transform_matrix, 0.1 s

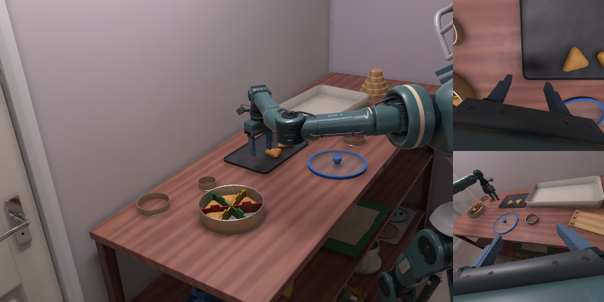R 444 -132 269, 32 83 -45, 91 -40 -9, 110. L 405 561 92, 0 0 -100, 46 -89 0, 66. Base. Camera -1124 879 864, 89 -11 -44, -16 -98 -7
right matrix: 0.260 0.910 0.322 0.444 0.382 -0.404 0.832 -0.132 0.887 -0.093 -0.452 0.269; gripper: 0.110
left matrix: 0.886 0.464 -0.001 0.405 0.464 -0.886 0.004 0.561 0.001 -0.004 -1.000 0.092; gripper: 0.066
base: 0.000 0.000 0.000

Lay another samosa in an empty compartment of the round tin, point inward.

right matrix: 0.260 0.910 0.322 0.444 0.381 -0.403 0.832 -0.132 0.887 -0.093 -0.452 0.269
left matrix: 0.886 0.464 0.000 0.447 0.464 -0.886 0.005 0.529 0.003 -0.005 -1.000 0.092
